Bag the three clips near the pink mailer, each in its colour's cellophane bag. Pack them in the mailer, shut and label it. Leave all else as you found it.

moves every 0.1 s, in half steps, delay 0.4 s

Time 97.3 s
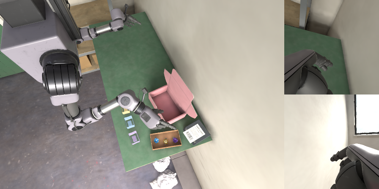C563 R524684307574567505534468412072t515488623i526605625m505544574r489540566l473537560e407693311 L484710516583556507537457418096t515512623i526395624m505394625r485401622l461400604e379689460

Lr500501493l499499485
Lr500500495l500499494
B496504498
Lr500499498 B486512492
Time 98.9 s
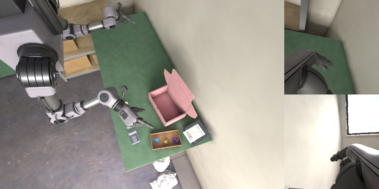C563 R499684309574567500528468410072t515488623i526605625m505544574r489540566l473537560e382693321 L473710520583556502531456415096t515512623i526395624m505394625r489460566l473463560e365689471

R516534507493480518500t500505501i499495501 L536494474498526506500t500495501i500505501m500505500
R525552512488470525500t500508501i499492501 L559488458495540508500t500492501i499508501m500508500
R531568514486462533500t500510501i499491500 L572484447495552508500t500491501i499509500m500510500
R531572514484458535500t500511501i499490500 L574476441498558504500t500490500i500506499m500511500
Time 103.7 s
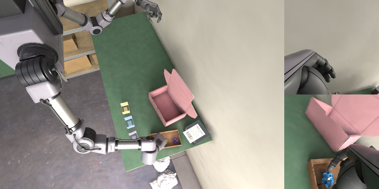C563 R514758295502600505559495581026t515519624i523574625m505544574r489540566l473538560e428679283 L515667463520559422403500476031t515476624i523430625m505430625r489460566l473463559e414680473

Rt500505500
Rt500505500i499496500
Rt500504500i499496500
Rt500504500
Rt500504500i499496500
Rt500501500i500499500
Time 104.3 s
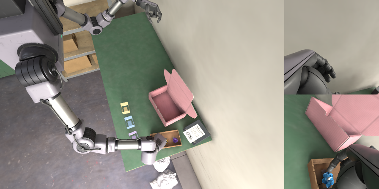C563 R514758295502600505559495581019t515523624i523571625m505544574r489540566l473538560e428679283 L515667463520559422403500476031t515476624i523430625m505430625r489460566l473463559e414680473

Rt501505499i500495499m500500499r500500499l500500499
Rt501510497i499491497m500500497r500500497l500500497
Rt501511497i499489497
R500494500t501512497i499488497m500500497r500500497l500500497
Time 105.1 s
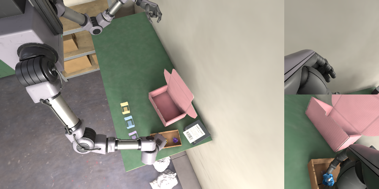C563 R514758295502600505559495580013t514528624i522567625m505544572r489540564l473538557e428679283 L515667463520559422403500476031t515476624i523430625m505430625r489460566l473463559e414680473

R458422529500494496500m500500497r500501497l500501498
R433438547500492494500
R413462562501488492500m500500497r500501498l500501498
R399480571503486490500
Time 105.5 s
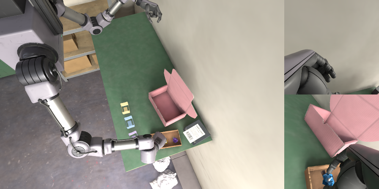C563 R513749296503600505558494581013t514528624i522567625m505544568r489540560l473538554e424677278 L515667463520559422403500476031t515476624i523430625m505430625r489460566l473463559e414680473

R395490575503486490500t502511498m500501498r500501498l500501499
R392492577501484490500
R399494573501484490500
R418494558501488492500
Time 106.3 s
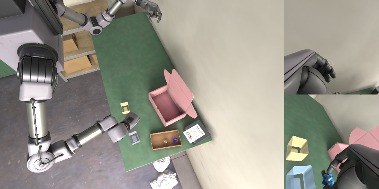C563 R475735323516599507541487590013t514528624i522567625m505545563r488542556l472539552e391666265 L515667463519559422403500476031t515476624i523430625m505430625r489460566l473463559e414680473

hold
hold
hold
R500512496502504500500
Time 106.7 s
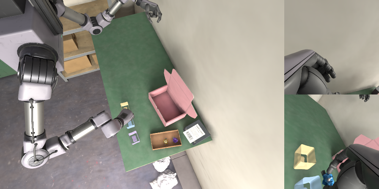C563 R469735327518598507539486591013t514528624i522567625m505545563r488542556l472539552e383668268 L515667463520559422403500476031t515476624i523430625m505430625r489460566l473463559e414680473

R500526494502508500500
R500538494500510500500
R503544492500512500500
R503544492500512500500
R500538496
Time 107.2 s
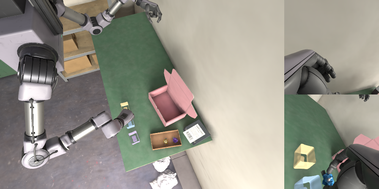C563 R470736327518598508540486591013t514528624i522567625m505545563r488542556l472539552e383668269 L515667463520559422403500476031t515476624i523430625m505430625r489460566l473463559e414680473

R500532498
R500526500
R500520500
R500516500t503511497m500500499r500501500l500501499
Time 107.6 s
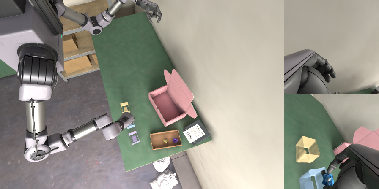C563 R470745325518598506547486587013t514528624i522567625m505545563r488542556l472539552e380673276 L515667463520559422403500476031t515476624i523430625m505430625r489460566l473463559e414680473

Rt502512497i499489497
hold
hold
hold
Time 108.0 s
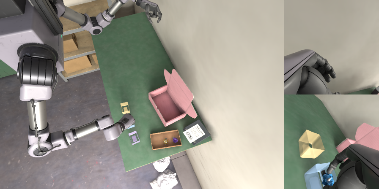C563 R470751325518598506548486587013t514528624i522567625m505545563r488542556l472539552e379677280 L515667463520559422403500476031t515476624i523430625m505430625r489460566l473463559e414680473

Rt502510498i499490498m500500501r500500501l500500501
Rt502504499i500495499m500499505r500498504l500498504
Rt501497500i500501500m500498508r500497507l500499505
Rt501495500i500503500m500500506r500499505l501498507
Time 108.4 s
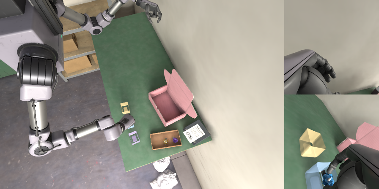C563 R470752325518598506548486587013t514528624i522567625m505545562r488543556l472540551e379677280 L515667463520559422403500476031t515476624i523430625m505430625r489460566l473463559e414680473

Rt501496500m500500506r500499506
Rt501497500m500500505
R500498500t500499500m500500504
R500492500500502500500l500500501
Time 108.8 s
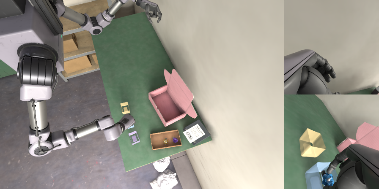C563 R470752325518598506548486587014t514526624i522568626m505543567r488541560l473539554e379677280 L515667463520559422403500476031t515476624i523430625m505430625r489460566l473463559e414680473

R500482500498502500500r500500501
R500474500
R500474500
R500480500
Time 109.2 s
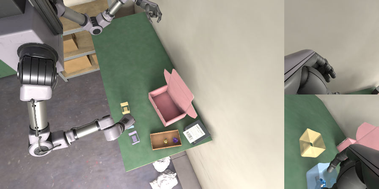C563 R470752325518598506548486587019t515523624i523570626m505543574r489540565l473538559e379677280 L515667463520559422403500476031t515476624i523430625m505430625r489460566l473463559e414680473

R500488500
hold
hold
R500500500
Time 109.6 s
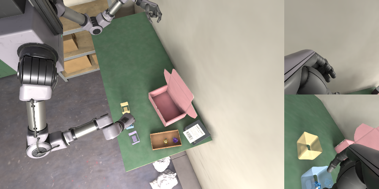C563 R470747325518598505549486586020t515522624i523570626m505544574r489540566l473538560e379675278 L515667463520559422403500476031t515476624i523430625m505430625r489460566l473463559e414680473

hold
hold
hold
hold
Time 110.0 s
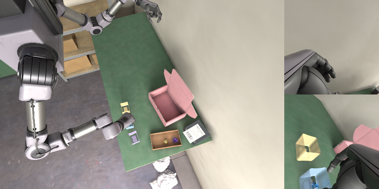C563 R470745325518598505549486586020t515522624i523570626m505544574r489540566l473538560e379674277 L515667463520559422403500476031t515476624i523430625m505430625r489460566l473463559e414680473

hold
hold
R504484498500502500500t500497500i500503500
R515468493498504500500t500496500i500504500
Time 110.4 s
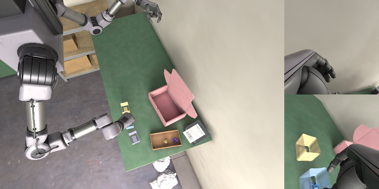C563 R470745325518598505549486586020t515522624i523570626m505544574r489540566l473538560e379674277 L515667463520559422403500476031t515476624i523430625m505430625r489460566l473463559e414680473

R544466479496512498500
R575472463492520493500
R598482453491526491500
R608494447489530491500
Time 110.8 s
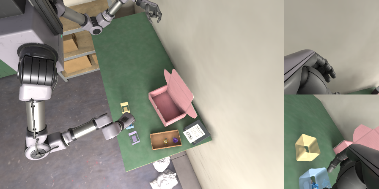C563 R470744325518598505549486586020t515522624i523571626m505544574r489540566l473538560e379673276 L515667463520559422403500476031t515476624i523430625m505430625r489460566l473463559e414680473

R610500446489532491500
R612502444489532491500
R614502442487532491500
R614502446487532491500
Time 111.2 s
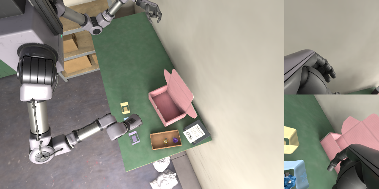C563 R485738317522598498560488579025t515519624i523574626m505544574r489540566l473538560e387674273 L515667463520559422403500476031t515476624i523430625m505430625r489460566l473463559e414680473

R602512453488530493500
R585522458488526493500
R554532474492516495500
R525534490496508498500
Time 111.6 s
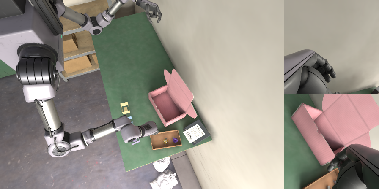C563 R510738304526595484576490564025t515519624i523574626m505544574r489540566l473538560e401682281 L515667463520559422403500476031t515476624i523430625m505430625r489460566l473463559e414680473

R506522496
R500510500
hold
hold
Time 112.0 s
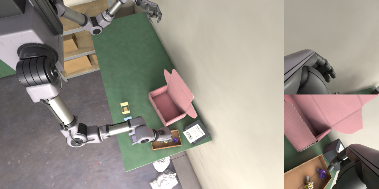C563 R528742295525593474586491550025t515519624i523574626m505544574r489540566l473538560e416687292 L515667463520559422403500476031t515476624i523430625m505430625r489460566l473463559e414680473

R498508500500510500500
R498516498500520500500
R498526498498532500500
R500532496498540498500
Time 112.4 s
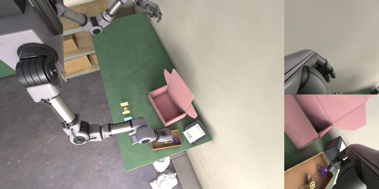C563 R529745295526593472587490549025t515519624i523574626m505544574r489540566l473538560e417688294 L515667463520559422403500476031t515476624i523430625m505430625r489460566l473463559e414680473

R500536500498534498500
R498536500498524500500
R500530500500512500500
R500526498
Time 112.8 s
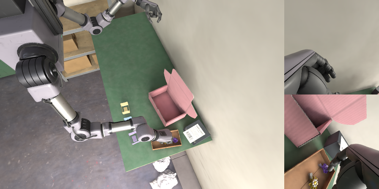C563 R529748294521593469593491535025t515519624i523574626m505544574r489540566l473538560e417690299 L515667463520559422403500476031t515476624i523430625m505430625r489460566l473463559e414680473

R500520498
R500514500
R500508500
hold
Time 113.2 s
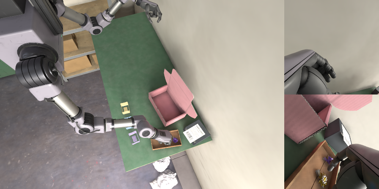C563 R528756294515592465598490517025t515519624i523574626m505544574r489540566l473538560e419692307 L515667463520559422403500476031t515476624i523430625m505430625r489460566l473463559e414680473

R498502500
hold
Rt501503500i500498500
Rt501506500i500495500
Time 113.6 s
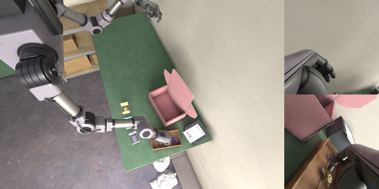C563 R529759294516592465598490517026t515518624i523574626m505544574r489540566l473538560e421692308 L515667463520559422403500476031t515476624i523430625m505430625r489460566l473463559e414680473

Ri500495500
Ri500495500
Rt501505500i500495500
Ri500495500
Rt501500500i500499500
Rt501504499i500495499m500500499r500500499l500500499
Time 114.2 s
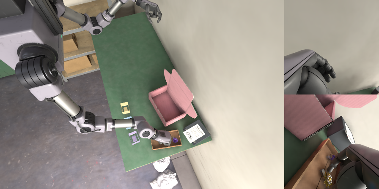C563 R528759294515592465598490517020t514522624i523570626m505544574r489540566l473538560e420692308 L515667463520559422403500476031t515476624i523430625m505430625r489460566l473463559e414680473

Rt501509498i499491497m500500497r500500497l500500497
Rt501512497i499488496
R500500500t501510498i499491497m500500497r500500497
R500494500t502506499i500496499m500500497r500500497l500500498
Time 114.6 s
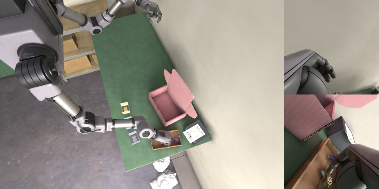C563 R528759294515592465598490517017t514523625i522567626m505544574r489540566l473538560e420692308 L515667463520559422403500476031t515476624i523430625m505430625r489460566l473463559e414680473

R500486500t503504499i500497499m500500497l500500498
R496472502m500500497r500500497l500500498
R489456507502498502500t501504499m500500497r500501498l500501498
R479438519504492502500
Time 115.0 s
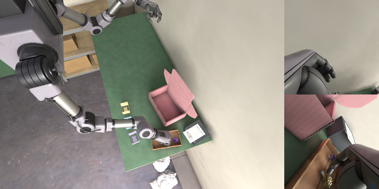C563 R528759294515592465598490517015t513524624i522565625m505544571r489540563l473538557e420692308 L515667463520559422403500476031t515476624i523430625m505430625r489460566l473463559e414680473

R466430528506488502500
R449436543508482505500t500505499i499495499
R436450556510478507500t501506499i500494499r500501499
R423468567511474509500t501508499i499493498m500501499l500501499
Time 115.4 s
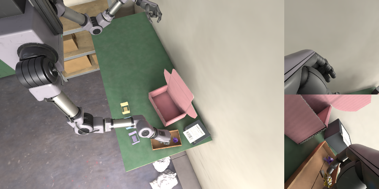C563 R527753295515593466598491518017t515524624i522566625m505544568r489540560l473538554e418692306 L515667463520559422403500476031t515476624i523430625m505430625r489460566l473463559e414680473

R415484572513470509500t501509499i499491498m500501498r500501498l500501498
R413494574515468509500t501510498i499490497m500501497r500501498
R410498576515468509500t502511498i499490497r500501498
R410498578515468509500l500501499
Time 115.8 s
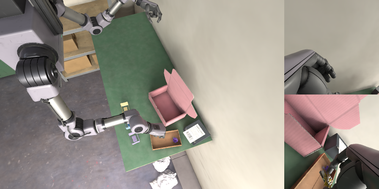C563 R517739303517595472595492530016t514524624i522566625m505544566r488541559l473539554e406691299 L515667463520559422403500476031t515476624i523430625m505430625r489460566l473463559e414680473

R410496578517468509500i499490497m500500499
R412496576515468509500
R412498576515468509500
R412498578515468511500
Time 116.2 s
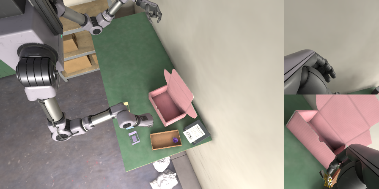C563 R498737320516598485586494550016t514525624i522566625m505545564r488543557l472540552e391690299 L515667463520559422403500476031t515476624i523430625m505430625r489460566l473463559e414680473

R417498572515470509500
R434498559514476507500
R451498543510482507500
R476500522
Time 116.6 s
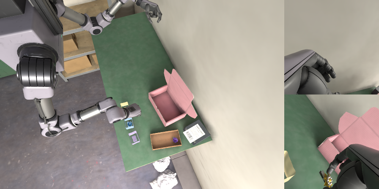C563 R478736337512599499572492569016t514525624i522566625m505545563r488543556l472541551e377689304 L515667463520559422403500476031t515476624i523430625m505430625r489460566l473463559e414680473

Rt502509498i499492498
Rt502508498i499493498
R500500500t502504499i500496499m500500501l500499500
R500502500500498500500m500499502r500499501l500499501
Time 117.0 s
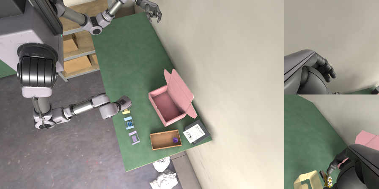C563 R463735350506599509559489580016t514525624i522566625m505545563r488543556l472541551e369687313 L515667463520559422403500476031t515476624i523430625m505430625r489460566l473463559e414680473

R498512500498498496500m500499503r500499502l500499502
R498524500497496490500
R496536502495496484500
R496544502493496481500
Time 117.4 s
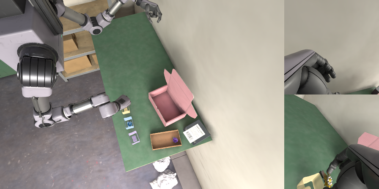C563 R462735351505599510558489580016t514524624i522566625m505545563r488543556l472540551e368687314 L515667463520559422403500476031t515476624i523430625m505430625r489460566l473463559e414680473

R496542502495496488500
R498536502497498492500
R500530500
R500528500
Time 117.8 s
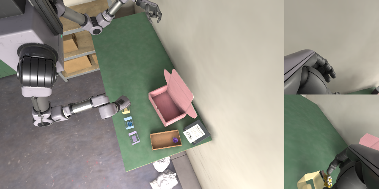C563 R462740351512599508555487582016t515524624i522566625m505544566r488542558l472539553e366687316 L515667463520559422403500476031t515476624i523430625m505430625r489460566l473463559e414680473

R500520498
R500514498
R500508500
hold
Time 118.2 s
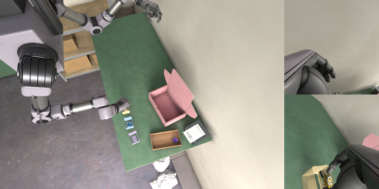C563 R462748351518598505553486584017t515524624i522566625m505544566r488542558l472539553e364686319 L515667463520559422403500476031t515476624i523430625m505430625r489460566l473463559e414680473

hold
Rm500500501r500499501l500499501
hold
Rr500500501
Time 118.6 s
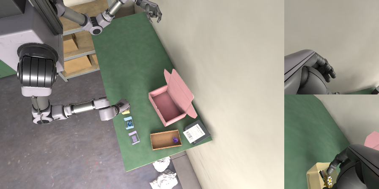C563 R462752351518598505553486584017t515524624i522566625m505544566r488542558l472539553e365687319 L515667463520559422403500476031t515476624i523430625m505430625r489460566l473463559e414680473

Rt501503500i500498500m500500502r500500502l500500501
Rt501500500i500502500m500500505r500499505l500499504
Rt500498500i500505500m500500506r500499506l500499505
Rt500498500m500500506r500499505
Rt500498500i500503500l500500502
hold
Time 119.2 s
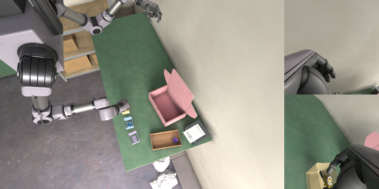C563 R462752351518598505553486584017t515524624i522567626m505544568r488541560l473539554e365687319 L515667463520559422403500476031t515476624i523430625m505430625r489460566l473463559e414680473

R500494500
R500488500
R500480500
R500474500
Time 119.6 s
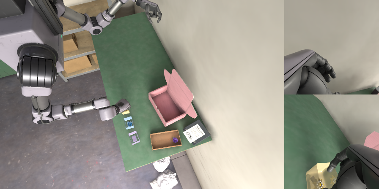C563 R462752351518598505553486584021t515522624i523571626m505544574r489540566l473538559e365687319 L515667463520559422403500476031t515476624i523430625m505430625r489460566l473463559e414680473

R500476500
R500484500498500500500
R500492500
hold
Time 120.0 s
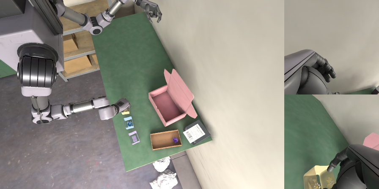C563 R462748351518598505553486584022t515521624i523572626m505544574r489540566l473538559e365686319 L515667463520559422403500476031t515476624i523430625m505430625r489460566l473463559e414680473

hold
R502484498t500498500i500502500
R509470493t500497500i500503500
R530468472498502498500
